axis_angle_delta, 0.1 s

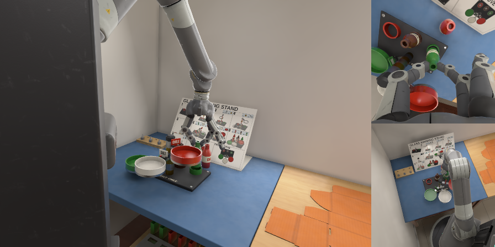R 358 -426 160, 0 0 -100, -38 -93 0, 14, tips 0 -20 175, 30 105 172, 0 17 177, -30 99 175. Base. Camera -484 -129 499, 92 -26 -29, -26 -96 5

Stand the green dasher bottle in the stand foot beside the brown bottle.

position: 0.1 0.0 -0.7; rotation: -0.91 0.31 -0.27 0.9; gripper: 0.0; thumb: 0.0 1.2 -0.5; index: 0.0 0.4 -0.2; middle: 0.0 -1.9 -0.8; ring: 0.0 0.0 0.0
base: 0.0 0.0 0.0
